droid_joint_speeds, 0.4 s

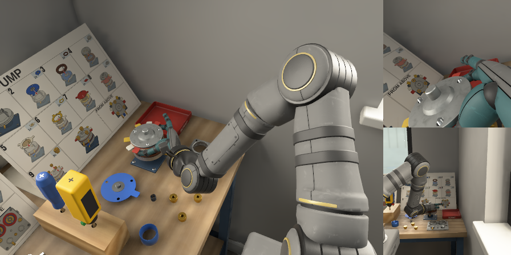R joints 75 51 43 130 -2 -66 48, 498 -233 83, 96 7 -26, 7 -100 -1, 81, tips -1 -9 100, 22 121 81, 2 86 105. Torso joints 573. Base. Camera 143 204 638, 33 -64 -69, -90 -43 -3

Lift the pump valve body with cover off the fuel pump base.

[0.04, -0.11, 0.07, 0.04, 0.05, 0.04, 0.03, 0.00, 0.000, 0.000, 0.000, 0.000, 0.000, 0.000, 0.000, 0.000, 0.000, 0.000, 0.000, 0.000, 0.000]
